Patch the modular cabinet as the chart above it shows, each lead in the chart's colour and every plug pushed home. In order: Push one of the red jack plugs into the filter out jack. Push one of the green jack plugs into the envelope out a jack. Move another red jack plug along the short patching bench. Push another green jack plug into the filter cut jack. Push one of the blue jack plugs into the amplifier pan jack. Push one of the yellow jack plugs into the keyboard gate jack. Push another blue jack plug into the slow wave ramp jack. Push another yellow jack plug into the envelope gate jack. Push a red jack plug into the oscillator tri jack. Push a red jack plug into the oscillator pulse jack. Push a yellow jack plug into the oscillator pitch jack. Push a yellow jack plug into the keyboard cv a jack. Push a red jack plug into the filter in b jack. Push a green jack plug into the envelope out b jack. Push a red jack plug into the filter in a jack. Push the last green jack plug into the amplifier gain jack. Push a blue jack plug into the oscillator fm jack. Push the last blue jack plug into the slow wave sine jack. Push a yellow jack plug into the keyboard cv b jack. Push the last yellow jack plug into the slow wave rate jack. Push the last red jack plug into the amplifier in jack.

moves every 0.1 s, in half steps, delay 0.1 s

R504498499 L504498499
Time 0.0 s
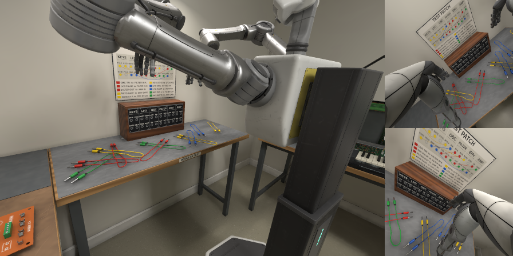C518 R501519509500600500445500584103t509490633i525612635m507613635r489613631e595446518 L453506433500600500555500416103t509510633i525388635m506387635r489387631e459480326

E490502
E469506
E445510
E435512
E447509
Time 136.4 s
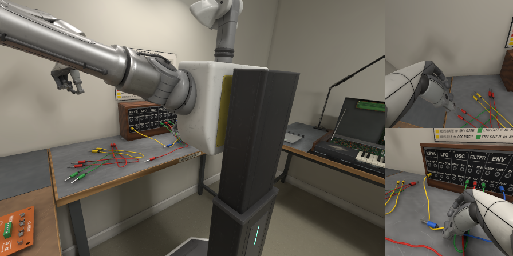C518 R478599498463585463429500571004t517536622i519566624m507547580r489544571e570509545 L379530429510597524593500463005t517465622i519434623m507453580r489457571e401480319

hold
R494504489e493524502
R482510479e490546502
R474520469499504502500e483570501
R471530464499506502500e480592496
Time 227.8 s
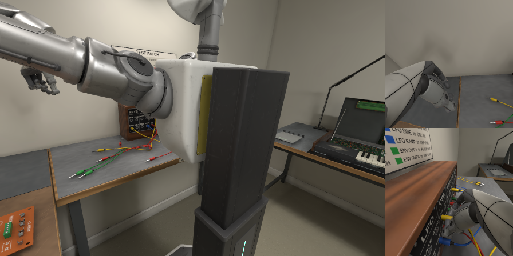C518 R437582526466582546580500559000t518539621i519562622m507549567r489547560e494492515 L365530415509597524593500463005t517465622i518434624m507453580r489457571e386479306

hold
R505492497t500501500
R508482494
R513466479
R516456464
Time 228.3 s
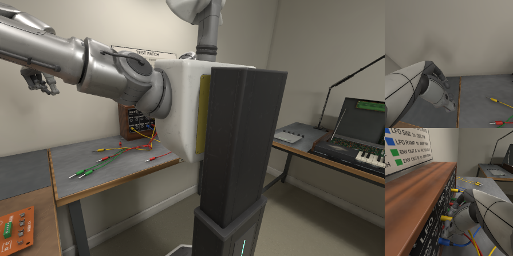C518 R438580525466582546581500559003t518537621i519564623m507549567r489547560e495491515 L364530415510597524593500463005t517465622i518434624m507453580r489457571e386480306

R503452442498492499500i500501500m500499503r500499503
R485456423498480499500t500499501i500502501m500499506r500498506
R461472410498464499500t500498501m500500507r500497507
R444488406498452499500m500500507r500498507
R435504411498444499500t500498501m500500506r500499505
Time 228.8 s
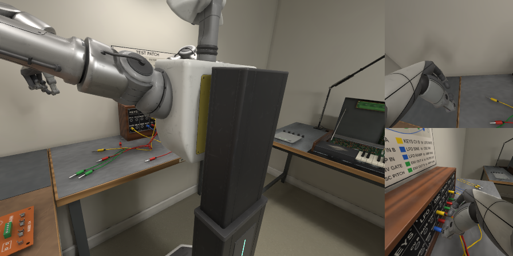C518 R435570509460582540571500570003t518537622i519565623m507548573r489544566e492483510 L365530415510597524593500463005t517465622i518434624m507453580r489457571e386480306

R434514421498440499500m500500502
R434522429498438499500m500500502r500500502
R435528432498438499500i499501500m500500502e473506476
R432534435500438500500
R431540437500438500500
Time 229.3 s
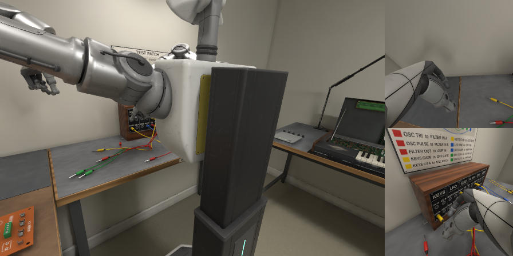C518 R416575488447584515527500596005t517536622i519566624m507547578r489543571e483482502 L365530415510597524593500463005t517465622i518434624m507453580r489457571e386480306

R428552440498438499500m500500501
R427562441498440499500
R434564450500450500500
R451564462500464500500
R469554475499478502500
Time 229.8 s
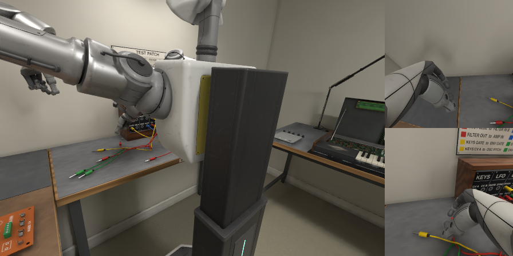C518 R397589471449585487476500597005t517535622i518567624m507547580r489543571e476492498 L365530415510597524593500463005t517465622i518434624m507453580r489457571e386480306

R482544487
R491528495
R498516499
R502506501
hold
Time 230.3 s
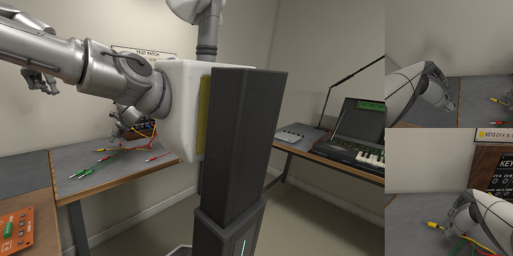C518 R391599467450585482466501594005t517535622i518567624m507547580r489543571e472500496 L365530415510597524593500463005t517465622i518434624m507453580r489457571e386480306

hold
R503498500
hold
R493502496
R481508491
R468518488e475520470
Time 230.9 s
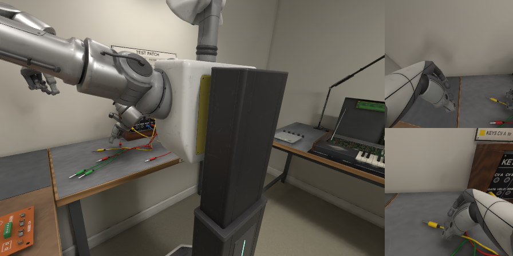C518 R390600467450584482466500594005t517535622i518567624m507547580r489543571e472501496 L365530415510597524593500463005t517465622i518434624m507453580r489457571e386480306

R459528483e474530466
R464536484
R475542489
R487538494
R495530496
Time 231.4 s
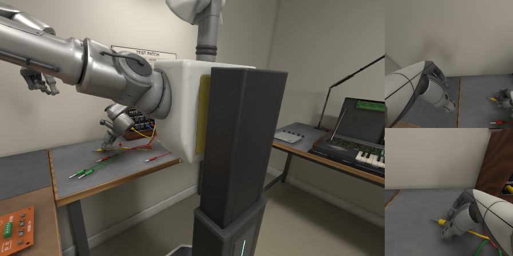C518 R381609463450585482466501594005t517535622i518567624m507547580r489543571e466509489 L364530415510597524593500463005t517465622i518434624m507453580r489457571e386480306

R500518500
R501510498
R503504500
hold
hold
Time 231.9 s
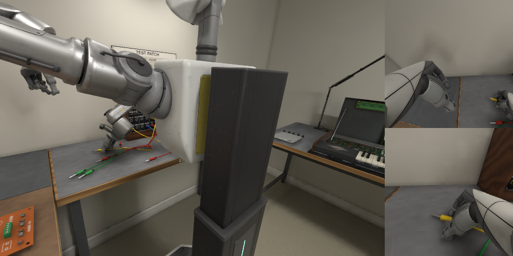C518 R380613463450584482466500594005t517535622i518567624m507547580r489543571e465514487 L365530415510597524593500463005t517465622i518434624m507453580r489457571e386480306

R503498500
hold
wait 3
Rt500503500i500497500
R503496500t501505500i501495500
Rt501505500
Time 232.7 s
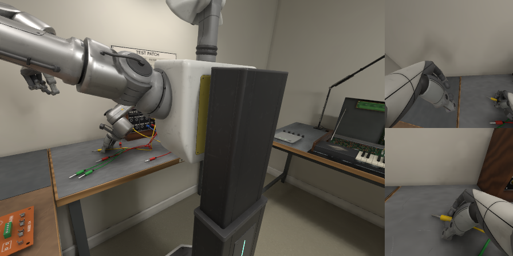C518 R380613463450584482466500594005t517536622i518566624m507547580r489543571e465514488 L365530415510597524593500463005t517465622i518434624m507453580r489457571e386480306

R503496500t500501499i500499499
R503492500t501511495i502489494m500500499r500500498
R504486498t502521490i504480488m500500496r500500497
R508476497t503528486i505474483r500500497
R515466492t503527487i505475484m500500497r500500497
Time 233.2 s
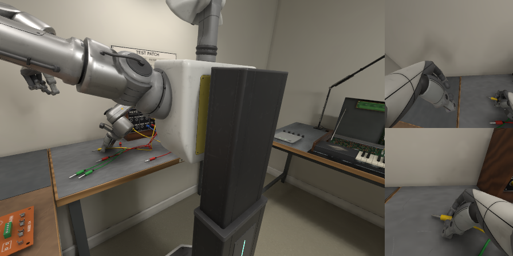C518 R380612463450584482466500594000t518539621i519563623m507547579r489543570e465513488 L365530415510597524593500463005t517465622i518434624m507453580r489457571e386480306

R525450490500506500500t503526488m500500497r500500497
R536438489500514500500t503525488m500500497r500500497
R549432495501530498500t503525488m500500497r500500497
R561432500501544498500t503525488m500500497r500501497
R563442507501550498500t503525489m500500497r500501497
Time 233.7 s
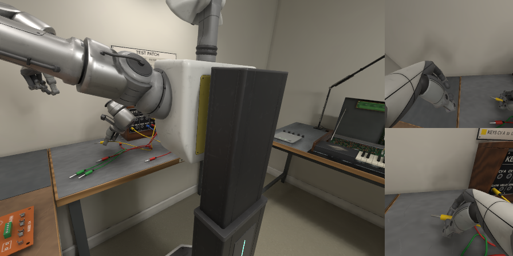C518 R387599461448584487477500597000t518540621i520563623m507547573r489543565e467503489 L365530415510597524593500463005t517465622i518434624m507453580r489457571e386480306

R560452510501552498500t503525489m500500497r500501497
R558460516500552497500t503525488m500500497r500501498
R557464520498552499500t503525488m500501497r500501498
R555468525500552500500t503525488r500501499
R557472529501552498500t503525489r500501499
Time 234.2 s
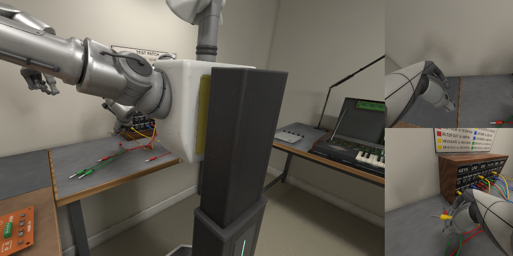C518 R402587466448585511522501598000t518540621i520563623m507548569r489545561e467497488 L365530415510597524593500463005t517465622i518434624m507453580r489457571e386480306

R556476533500552497500t503525489i505475484
R555478540500554497500t503525489
R556480554500554497500t503525488e514498520
R554484566500550500500t503525488e517478517
R536490574500536500500t503525488e515464510
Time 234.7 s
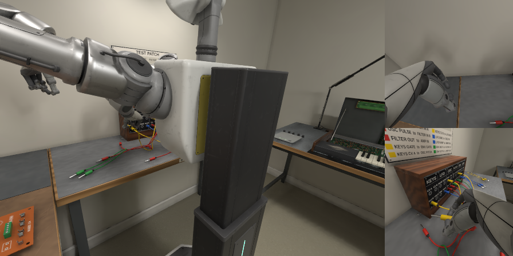C518 R417580476460586532563500578000t518540621i519563623m507548568r489546560e469496492 L365530415510597524593500463005t517465622i518434624m507453580r489457571e386480306

R515498571500522500500t503525488e513472509
R498502557t503525488e508490507
R491504540500504500500t503525488e505504507
R492502525t503525489e499508502
R496502510t503525489e499510502
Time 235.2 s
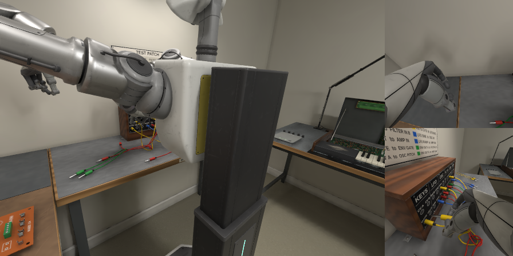C518 R420580492466585539576500565000t518540621i519563623m507548568r489546560e473491494 L365530415510597524593500463005t517465622i518434624m507453580r489457571e386480306

R500500503500500500500t503525489
Rt503525488
Rt503525488
Rt503525488
R502498501t503525489
R496502505505508504500t503525489
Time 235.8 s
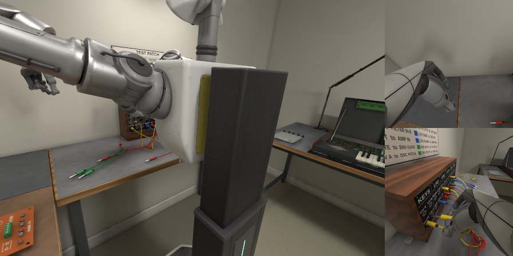C518 R419581494466586539577500564000t518540621i519563623m507548568r489546560e473491495 L365530415510597524593500463005t517465622i518434624m507453580r489457571e386480306

R491506508509514508500t503525489
R486506509509512508500t503525488
R489502509506508505500t503525488
R494500510t503525488
R496498510t503525489
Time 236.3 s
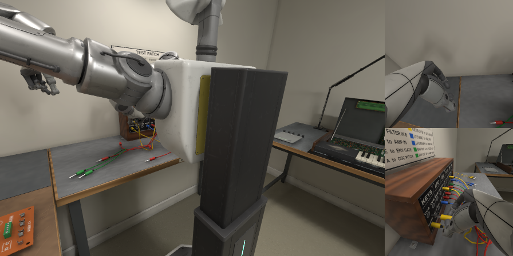C518 R416582496466582547581500558000t518540621i519563623m507548568r489546560e470494493 L364530415510597524593500463005t517465622i518434624m507453580r489457571e386480306

R496498507t503525489
R498498506t503525489
Rt503525489
Rt503525489
Rt503525488
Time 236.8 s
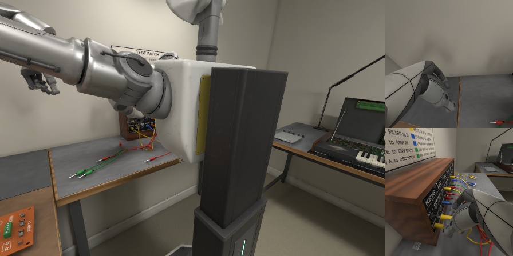C518 R415582498466582547582500558000t518540621i519563623m507548568r489546560e470495492 L365530415510597524593500463005t517465622i518434624m507453580r489457571e386480306

Rt503525488
Rt503525489
Rt503525489
R499498504t504530485i507471479
R494498510t504531484i507470478
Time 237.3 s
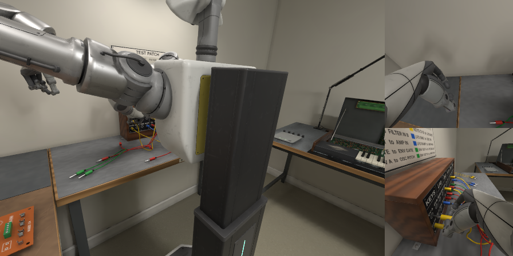C518 R415582498466582547582500558000t518540621i519563623m507548568r489546560e470495492 L365530415510597524593500463005t517465622i518434624m507453580r489457571e386480306

R491500516t504531484
R490500518t503531484
R486498522t503531484
R483498525t504531484
R483498525t503531484
